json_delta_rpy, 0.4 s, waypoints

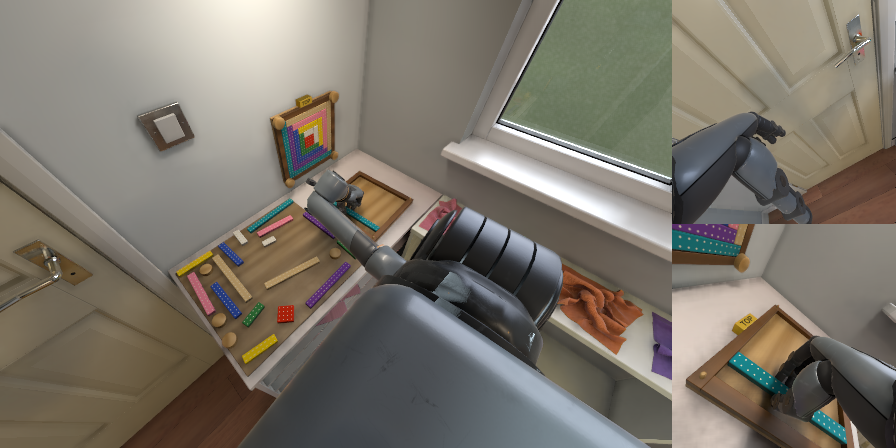R 458 -556 30, 1 -1 -100, -2 -100 1, 17, tips 16 29 124, 25 62 125, 6 63 125, -14 42 56. L 495 471 290, 0 0 -100, -100 0 0, 96, tips 17 13 122, 29 -106 123, 6 -107 125, -18 -107 121. Base. Head -50 51. Camera 99 -59 693, 40 -49 -78, -77 -64 0

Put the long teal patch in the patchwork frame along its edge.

{"right": {"position": {"x": 0.1, "y": 0.0, "z": -3.1}, "grip": 0.23, "thumb": {"thumb_x": 0.0, "thumb_y": -3.2, "thumb_z": 0.4}, "index": {"index_x": 0.0, "index_y": 2.0, "index_z": 0.0}, "middle": {"middle_x": 0.0, "middle_y": 2.1, "middle_z": 0.1}, "ring": {"ring_x": 0.1, "ring_y": 0.0, "ring_z": -0.1}}, "left": {"position": {"x": 0.0, "y": 0.1, "z": -0.1}}, "head": {"pan": 0.1, "tilt": 0.0}}
